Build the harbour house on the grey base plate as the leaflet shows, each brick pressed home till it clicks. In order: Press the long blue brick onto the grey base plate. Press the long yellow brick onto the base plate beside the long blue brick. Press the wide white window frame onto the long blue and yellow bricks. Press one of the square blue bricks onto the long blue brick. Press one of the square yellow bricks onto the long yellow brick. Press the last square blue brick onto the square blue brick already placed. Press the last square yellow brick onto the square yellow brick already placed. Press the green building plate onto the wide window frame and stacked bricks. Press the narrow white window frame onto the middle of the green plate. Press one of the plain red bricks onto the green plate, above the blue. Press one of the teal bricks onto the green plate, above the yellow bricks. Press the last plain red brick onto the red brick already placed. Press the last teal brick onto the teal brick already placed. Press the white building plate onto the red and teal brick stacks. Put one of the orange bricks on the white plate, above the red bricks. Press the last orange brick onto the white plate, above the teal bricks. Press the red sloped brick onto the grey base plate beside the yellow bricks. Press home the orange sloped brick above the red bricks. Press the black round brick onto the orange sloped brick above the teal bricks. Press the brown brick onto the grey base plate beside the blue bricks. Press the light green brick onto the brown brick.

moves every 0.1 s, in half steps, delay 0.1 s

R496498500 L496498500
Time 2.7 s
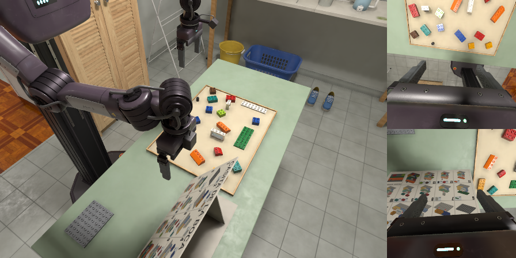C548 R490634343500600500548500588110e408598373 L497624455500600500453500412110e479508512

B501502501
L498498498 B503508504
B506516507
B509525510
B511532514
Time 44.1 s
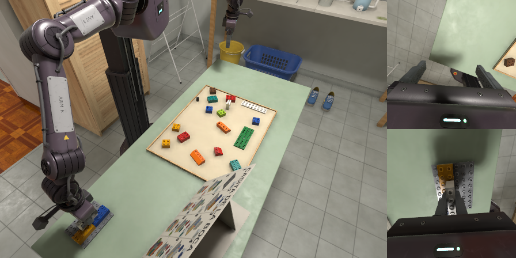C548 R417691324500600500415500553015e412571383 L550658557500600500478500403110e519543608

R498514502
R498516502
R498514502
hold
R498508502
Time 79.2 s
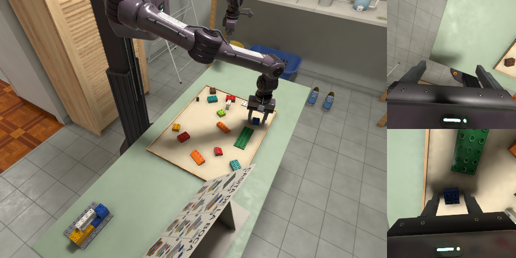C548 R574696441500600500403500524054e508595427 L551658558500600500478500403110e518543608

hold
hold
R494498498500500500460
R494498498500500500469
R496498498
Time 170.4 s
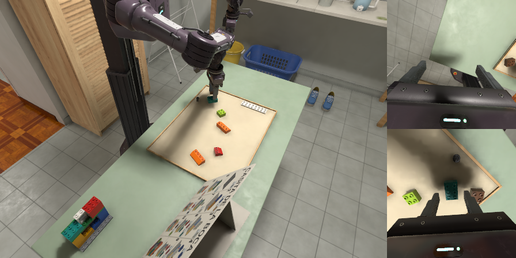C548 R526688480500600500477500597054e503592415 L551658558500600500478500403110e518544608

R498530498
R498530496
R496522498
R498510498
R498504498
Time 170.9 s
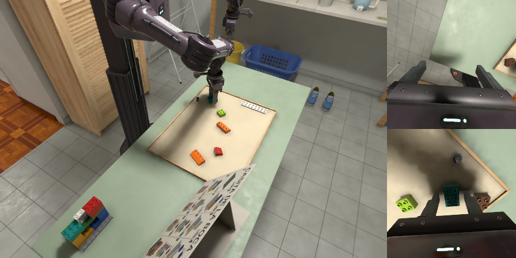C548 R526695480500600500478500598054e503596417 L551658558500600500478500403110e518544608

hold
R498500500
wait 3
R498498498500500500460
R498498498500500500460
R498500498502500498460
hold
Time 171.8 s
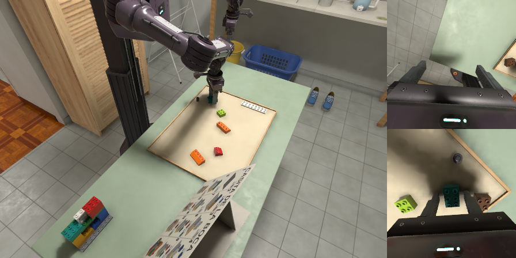C548 R526696480500600500478500598051e503596416 L551658558500600500478500403110e518544608

R496498498500500500460
R498498500500500500469
R498498500500500500500
hold
hold
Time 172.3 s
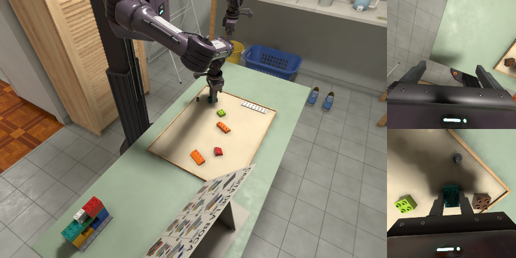C548 R526696480500600500478500598031e503596416 L551658558500600500478500403110e518544608

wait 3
R496478494e504482498
R491458487
R475450464500498500500
R457450439
R444456418500496500500
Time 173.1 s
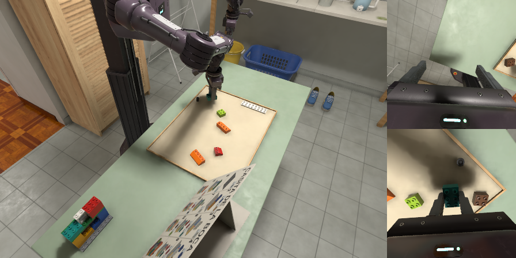C548 R522687474500600500477500597031e498589407 L551658558500600500478500403110e518544608

R435466404500492500500
R433474401500488500500e412468416
R433480401500486502500e400468423
R433484401500486502500e385474432
R431486401498484500500e371478441
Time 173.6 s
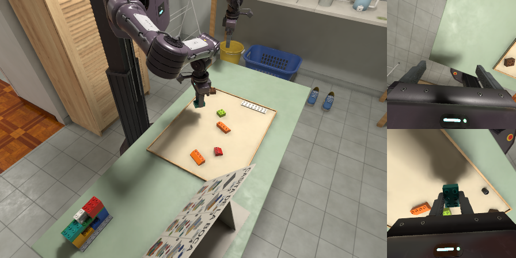C548 R504679448500600500468500595031e471581384 L550658557500600500478500403110e518544608

R431486401498484500500e360480454
R430486399500484500500e348480473
R430488399500484500500
R432488399500484500500
R433486401498482500500
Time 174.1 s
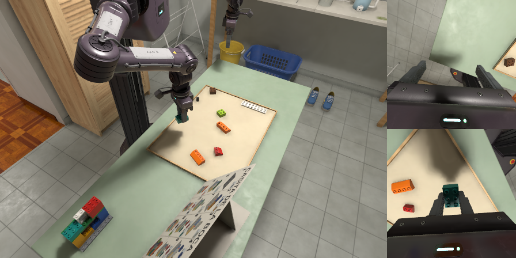C548 R485675420500600501453500588031e427576379 L550658557500600500478500403110e518544608

R433486401498482500500
R431486401498484502500
R431486401500484500500
R433486401500482500500e421494548
R433486401498482500500e443496540
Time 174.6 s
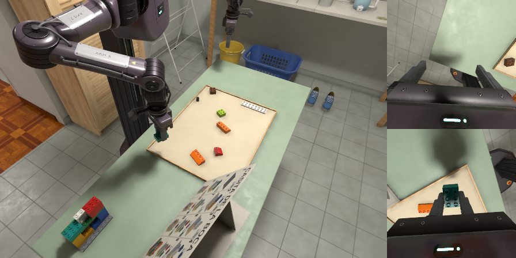C548 R469672395500600501441500581031e401574389 L550658557500600500478500403110e518544608

R433486401498484500500e458492533
R431486403500484500500e476476522
R433486403500482500500e491470511
R433486401498482500500
R433486401498482500500
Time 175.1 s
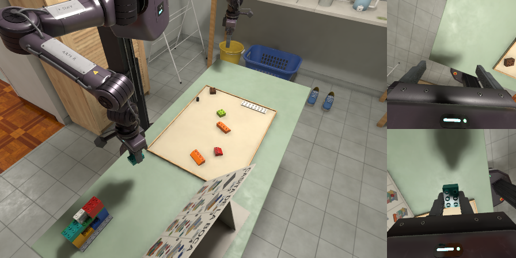C548 R448668364500600501427500569031e390568398 L550658557500600500478500403110e518544608

R433484403498484500500
R433486403498484500500e519494485
R433486403498484500500e526500478
R433488405498488500500e536500471
R435490406498492500500e542502469
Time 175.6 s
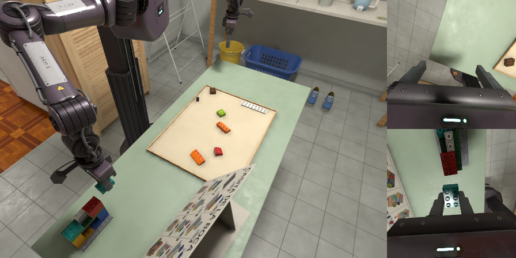C548 R429665336500600501418500557031e395566394 L550658557500600500478500403110e518544608

R440494416498494500500
R448498426498496500500
R457504439
R467508454498498502500
R476512470
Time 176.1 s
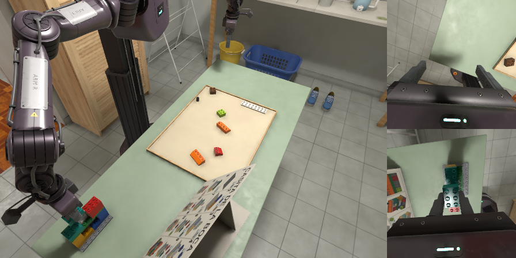C548 R416665316501600500416500554031e407568386 L550658557500600500478500403110e518544608

R485514483
R492508495
hold
hold
hold
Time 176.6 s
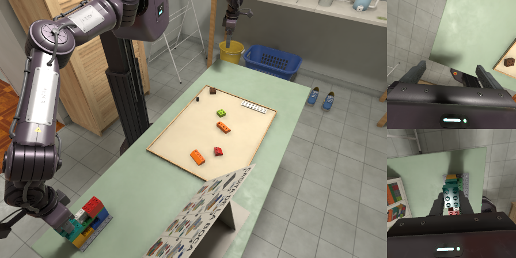C548 R412668311500600500415500553031e414571383 L550658557500600500478500403110e518544608

hold
hold
R500498504
R500498506
hold
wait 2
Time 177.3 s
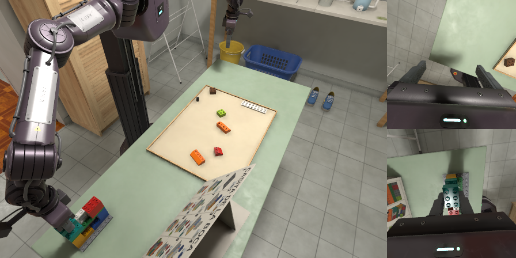C548 R413668312500600500415500553031e413571383 L550658557500600500478500403110e518544608

R498516504
R498534504
R500528504
R500514504
R500506506
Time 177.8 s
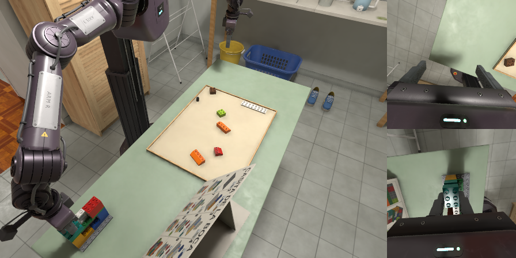C548 R413673312500600500415500553031e414573383 L550658557500600500478500403110e518544608

R498502504
R498502504
R500504504
R500508504
R500510502
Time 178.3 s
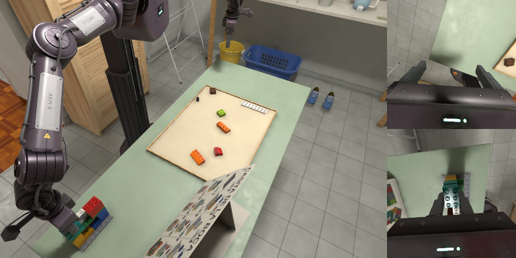C548 R413675312500600500415500553031e414573383 L550658557500600500478500403110e518544608

R500516502
R500522502
R500518502502500500500
R500516502
R500510502
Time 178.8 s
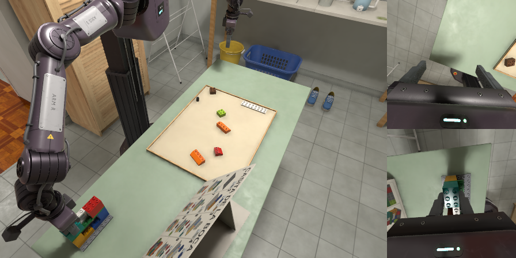C548 R413676312500600499415500553031e415574382 L551658558500600500478500403110e518544608

R500502504
R500500504
hold
hold
R498496504500500500500
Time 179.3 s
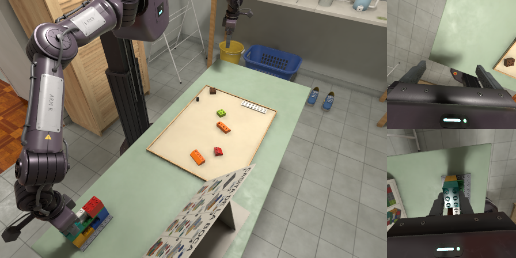C548 R413676312500600500415500553031e414573383 L550658557500600500478500403110e518544608

R498496502
hold
hold
hold
R498498504500500500513
hold
